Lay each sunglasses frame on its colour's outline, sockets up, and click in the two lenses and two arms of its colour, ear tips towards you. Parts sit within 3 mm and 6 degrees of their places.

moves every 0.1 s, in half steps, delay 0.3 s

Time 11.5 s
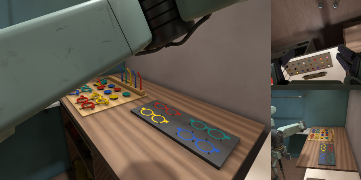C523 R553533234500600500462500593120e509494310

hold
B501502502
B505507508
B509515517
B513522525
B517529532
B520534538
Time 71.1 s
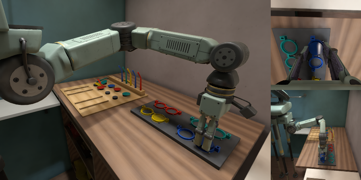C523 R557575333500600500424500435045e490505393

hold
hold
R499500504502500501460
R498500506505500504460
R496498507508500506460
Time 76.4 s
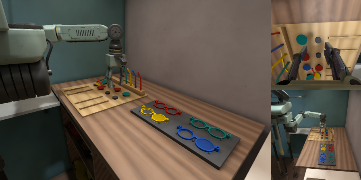C523 R473562426498600502419500441054e388508399

R428504575498500499500
R436514569498500499500
R452526551
R474534528
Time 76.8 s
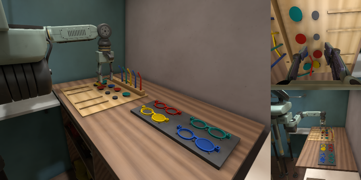C523 R459562441499600500419500442054e382511396

R491528511
R499518502
hold
hold
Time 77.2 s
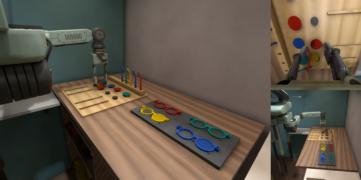C523 R450568450500600499419500442054e380515395

hold
R500506500
R500514500
R500528497
R500536497
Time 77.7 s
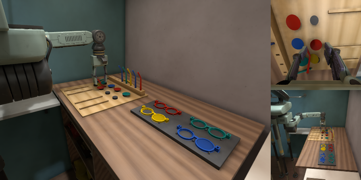C523 R450569450500600500419500442054e380515395

R498532499
R498520499500500500486
R500508500
R502502501
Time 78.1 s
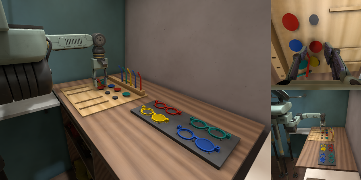C523 R450575449500600500419500442054e379519394

hold
hold
hold
R500500500500500500495
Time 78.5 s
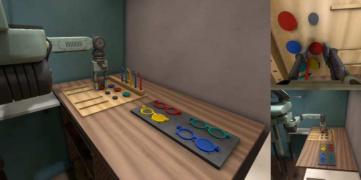C523 R450576450500600500419500442045e379519395

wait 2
R500496500
R501488498
R508474494
R520464486
R546464471
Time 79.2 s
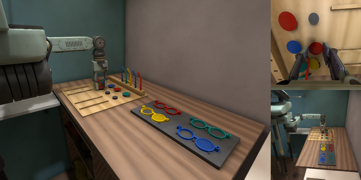C523 R450575450500600500419500442045e379518395

R567472455500498500500
R582482444
R586488439498498499500
R589492439498498499500e548498530
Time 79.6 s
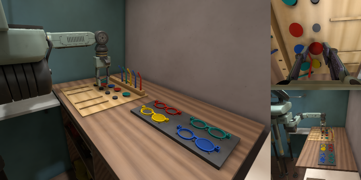C523 R459568443499600500419500441045e383514397

R587494440
R589496439500498500500
R589494439
R590494437498498499500
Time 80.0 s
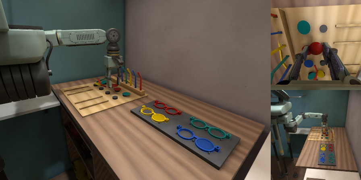C523 R478566430499600500420500440045e392513403

R591494439498496499500
R589496439
R589496439
R589494439501498498500
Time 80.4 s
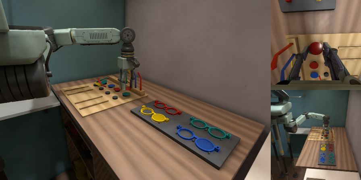C523 R494565419499600500421499439045e403510407

R587494440
R589494439498496499500
R590494437
R590496437
